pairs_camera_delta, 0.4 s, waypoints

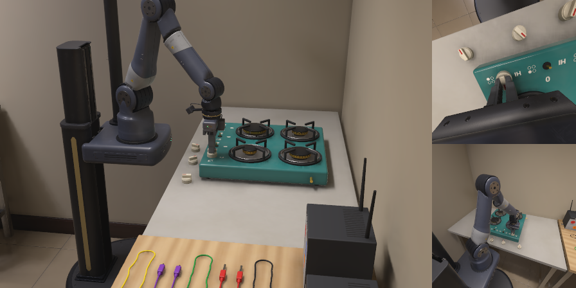R -14 17 1827, 0 92 38, 14 -38 91, 10. Base. Camera 1650, 0 -92 -38

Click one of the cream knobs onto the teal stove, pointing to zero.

position x=+0 y=+0 z=+0 grip=+11 | base forward=+0 left=+0 turn_left=+0.0
